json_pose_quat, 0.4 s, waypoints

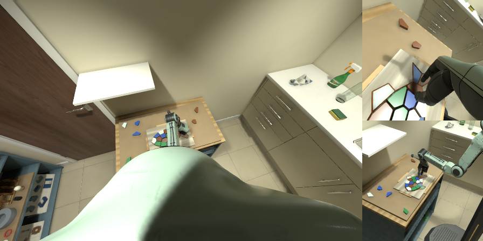R 543 -72 76, -2 29 -96, 5 -96 -29, 20, tips 19 29 149, 20 83 150, 8 54 79, -13 51 69. Base. Camera 98 -11 986, 52 -9 -85, -17 -99 0
{"arm": {"position": [0.543, -0.072, 0.076], "rotation": [0.145, -0.989, -0.026, 0.005], "gripper": 0.020, "thumb": [0.019, 0.029, 0.149], "index": [0.020, 0.083, 0.150], "middle": [0.008, 0.054, 0.079], "ring": [-0.013, 0.051, 0.069]}, "base": [0.000, 0.000, 0.000]}

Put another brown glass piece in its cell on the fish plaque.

{"arm": {"position": [0.576, -0.121, 0.090], "rotation": [0.108, -0.967, -0.232, -0.008], "gripper": 0.021, "thumb": [0.019, 0.028, 0.149], "index": [0.019, 0.083, 0.150], "middle": [0.007, 0.053, 0.086], "ring": [-0.013, 0.048, 0.079]}}
